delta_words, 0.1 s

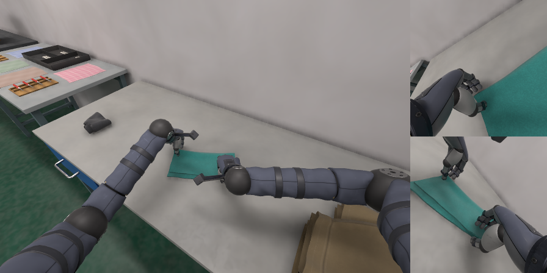R 63 559 407, -1 98 21, -5 -21 98, 29, tips 15 25 124, 21 69 125, 4 68 125, -13 69 122, -28 71 109. L -112 555 534, 0 100 0, -12 0 -99, 31, tips 15 -24 124, 21 -70 125, 4 -70 125, -13 -69 122, -27 -71 109. Base. Head 0 42. Camera 1388, 0 67 74, 100 0 0

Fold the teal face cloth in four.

R up 8 near 1 tipnear 1 open 1t500500500i500500500m500500500r500500500l500500500 L up 9 near 1 tipaway 0 open 12t500508500i500493500m500492500r500492500l500491500 B500500500
